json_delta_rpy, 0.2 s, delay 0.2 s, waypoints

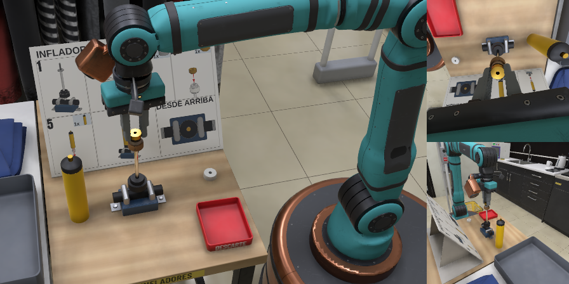R 669 136 999, 0 0 -100, 93 37 0, 22. Camera 588 946 1742, -7 -73 -69, -100 3 6

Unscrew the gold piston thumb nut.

{"arm": {"position": {"x": -0.4, "y": 0.1, "z": 0.3}, "rotation": {"roll": 0.0, "pitch": 0.1, "yaw": 35.8}, "grip": 0.00}}
